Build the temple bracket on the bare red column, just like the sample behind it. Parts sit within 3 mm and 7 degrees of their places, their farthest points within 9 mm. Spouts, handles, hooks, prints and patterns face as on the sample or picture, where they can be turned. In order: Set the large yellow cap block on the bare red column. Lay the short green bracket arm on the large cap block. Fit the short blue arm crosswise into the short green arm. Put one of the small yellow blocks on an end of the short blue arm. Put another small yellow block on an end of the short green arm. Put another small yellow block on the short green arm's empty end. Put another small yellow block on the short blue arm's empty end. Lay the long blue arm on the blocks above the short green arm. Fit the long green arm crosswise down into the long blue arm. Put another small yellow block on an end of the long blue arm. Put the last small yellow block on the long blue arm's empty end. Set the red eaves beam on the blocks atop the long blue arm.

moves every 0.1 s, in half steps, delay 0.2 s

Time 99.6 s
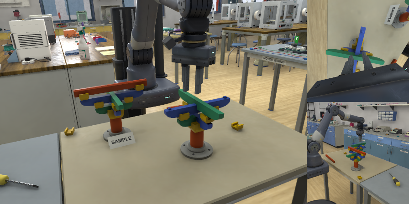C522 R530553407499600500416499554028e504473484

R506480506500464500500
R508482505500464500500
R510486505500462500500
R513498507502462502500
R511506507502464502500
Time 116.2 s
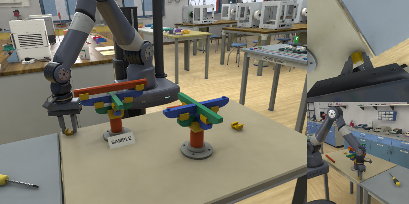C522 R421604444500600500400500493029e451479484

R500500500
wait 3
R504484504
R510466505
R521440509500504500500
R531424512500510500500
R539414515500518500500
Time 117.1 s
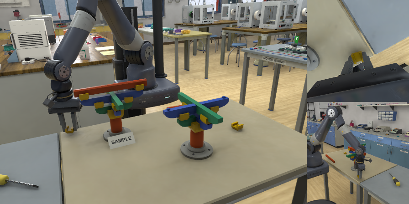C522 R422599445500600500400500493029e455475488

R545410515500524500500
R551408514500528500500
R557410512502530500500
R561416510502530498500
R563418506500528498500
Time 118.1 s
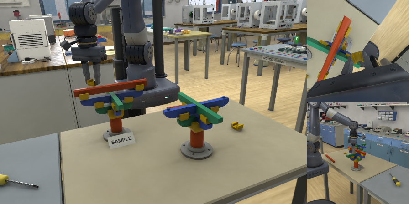C522 R453554449499600500408499540029e482457520

R588456476500528500500
R592468467500530500500
R593476459500530498500
R589490450500530498500
R586504442500530500500
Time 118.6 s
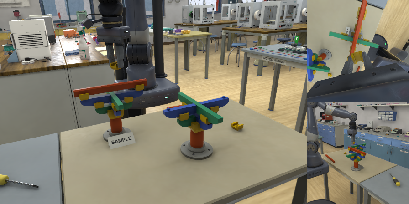C522 R477542443499600500423499564029e486457521

R582514436500528500500
R575522430498528498500
R569532425498530498500
R561538421500530500500
R550542420500526500500
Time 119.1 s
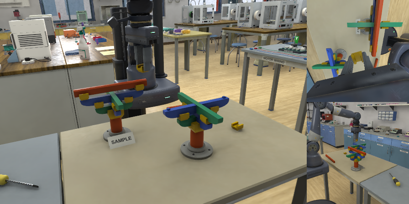C522 R501545424500600500446500584029e491461503

R542544419498522498500
R533546423498516498500
R523544434498510500500
R513536453
R506526473
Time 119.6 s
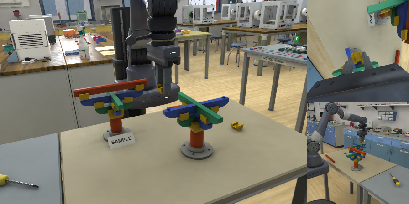C522 R512557404500600501462499592029e497473482

R501512490
hold
hold
hold
R498500502
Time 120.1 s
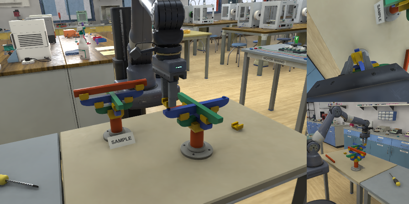C522 R513560400500600500462500592029e498475478

R496500502
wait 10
R498500500500502500500
R498502500
R500506500500502500500
R500508502
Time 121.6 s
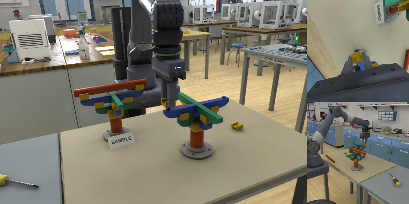C522 R513561400500600500463500593029e498476478

R500506502
hold
hold
hold
R498498502500500500513
hold
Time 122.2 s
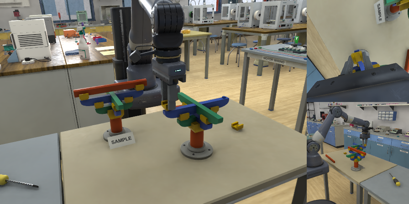C522 R513562400500600500463500593029e498476477

hold
hold
R502492502
R506476506
R521460515500500498503
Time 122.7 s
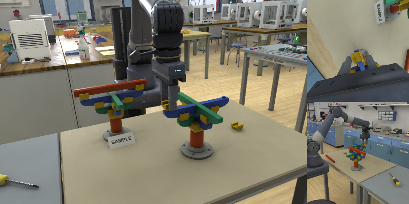C522 R513562400500600500463500593042e498476477

R540448527500498500500
R559448538500496500505
R574456549500496500500
R582474552500496500500
R586488556500494500500
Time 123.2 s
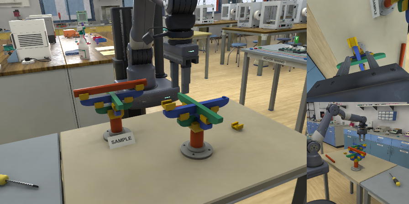C522 R528549409500600500461500592048e502471485

R584504556500494500500
R582518554500494500500
R582532554
R578544551500496498500
R574552547500494498500
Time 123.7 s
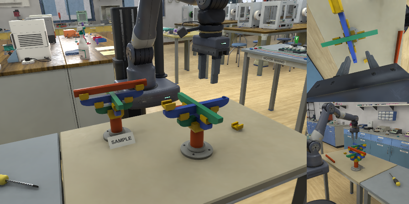C522 R549552422499600500457500590048e510469492

R567560545500494498500
R563568542500494500500
R557576540500494500500
R551580534500496498500
R546586533502496498500
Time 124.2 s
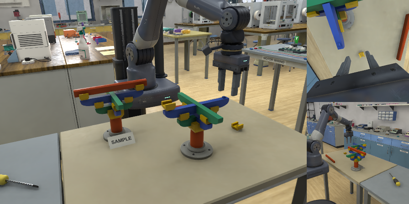C522 R569572435499600500452500587048e521473492

R540586527500496498500
R532580522500496500500
R521566517
R511546509
R502524504
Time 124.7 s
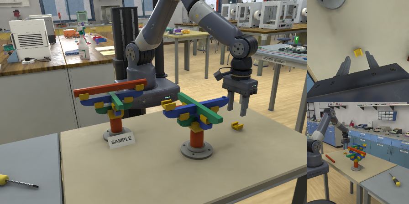C522 R578593440499600500449499586048e532482487

R498508502500500498500
R498500502
hold
hold
R502510502
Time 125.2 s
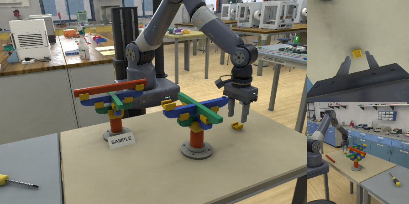C522 R578595441500600500449500586048e533484487

R504524502500500500492
R504534502
R500536502
R498526502
R498514502
R498504500
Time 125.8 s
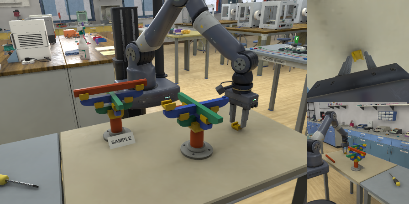C522 R579603441500600500449499586040e536488484

hold
hold
R498498502500500500460
hold
hold
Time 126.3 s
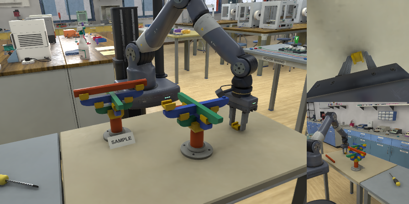C522 R579604441500600500449500586034e536488484

hold
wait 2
R498482500
R496464498
R494442494500502500500
R489426491500506500500
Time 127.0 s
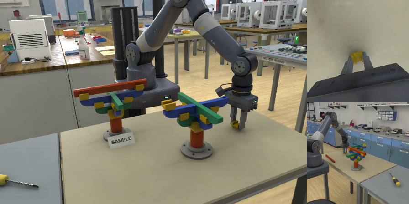C522 R579601441500600500449500586029e535486485

R483410483500508500500
R478406479500508500500
R474406474500508500500
R470410470500508500500
R463416463500508500500
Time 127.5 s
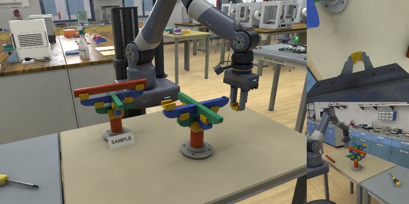C522 R575578436500600500455500589029e526477490

R457420457500506500500
R448432450500508500500
R446446446500508500500
R450470449
R457490457498502500500
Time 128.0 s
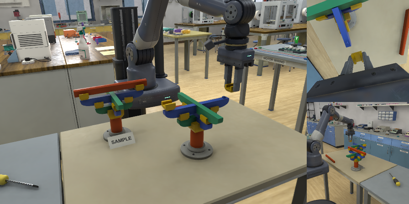C522 R563558424500600501461500592029e518474489

R472510474498502500500
R485518489
R494512496
hold
R500498502500500500500
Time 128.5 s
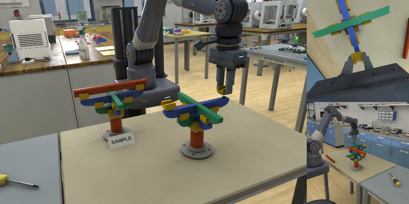C522 R556560417500600500462500593029e516475486

hold
hold
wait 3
R498504502
R500508504500502500500
R500508504
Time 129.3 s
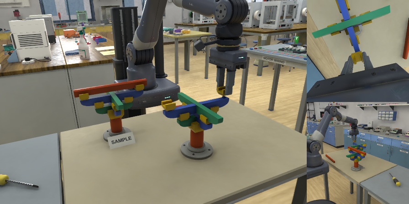C522 R557560417500600500462500593029e516475485

R500506502
R498506502
hold
hold
hold
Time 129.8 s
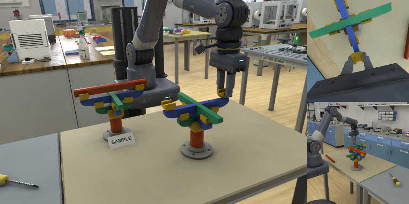C522 R557562418500600500463500593029e516475485

R498498500500500500513
hold
hold
hold
R498490502
R500474504
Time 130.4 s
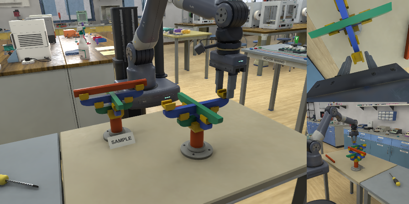C522 R557562418500600500463500593042e516476485

R509464509
R520462521
R525474542
R527492566500502500500
R522510585500504500500
